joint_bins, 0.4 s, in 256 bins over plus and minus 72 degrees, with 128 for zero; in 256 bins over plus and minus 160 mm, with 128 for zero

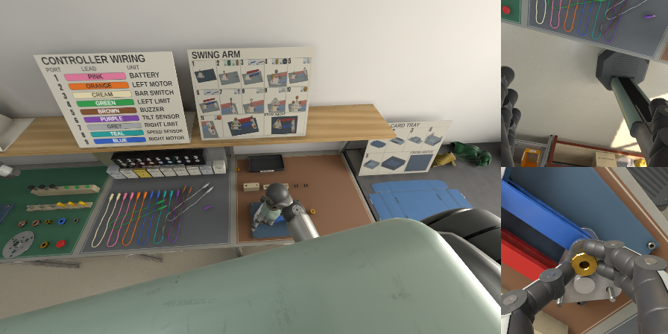R joints -19 0 -8 117 -19 -99 -102, 335 -156 888, 0 0 -100, -62 78 0, 18, tips 0 -18 144, 23 9 145, 0 17 146, -23 100 131. L joints 9 139 5 117 -77 50 -148, 361 429 1403, 0 0 -100, 0 -100 0, 126, tips 0 76 145, 23 -74 147, 0 -74 147, -23 -74 147. Torso joints 924. Base. Head -13 56. Camera 121 -15 1639, 55 -13 -83, -22 -97 0

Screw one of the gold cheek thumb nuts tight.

129 138 116 129 163 129 194 4 128 133 125 128 124 126 128 123 125 128 122 132 128 128 128 128 128 128 128 255 128 128 128 128 128 128 128 128 128 128 128 128 128 128 128 128 128 128
